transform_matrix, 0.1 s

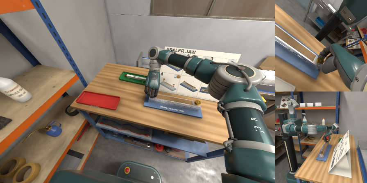R 509 -4 85, 1 0 -100, -100 -5 -1, 19, tips 14 31 124, 22 64 125, 5 67 125, -13 59 121, -28 61 109. Base. Camera 132 14 516, 65 14 -75, 21 -98 0
matrix: 0.045 -0.999 0.011 0.509 -0.999 -0.045 0.002 -0.004 -0.001 -0.011 -1.000 0.085; gripper: 0.019; thumb: 0.014 0.031 0.124; index: 0.022 0.064 0.125; middle: 0.005 0.067 0.125; ring: -0.013 0.059 0.121; little: -0.028 0.061 0.109
base: 0.000 0.000 0.000

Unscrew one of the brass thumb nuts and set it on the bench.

matrix: 0.045 -0.999 0.009 0.509 -0.999 -0.045 -0.001 -0.004 0.001 -0.009 -1.000 0.086; gripper: 0.003; thumb: 0.022 0.077 0.097; index: 0.020 0.036 0.112; middle: 0.005 0.048 0.117; little: -0.027 0.061 0.109
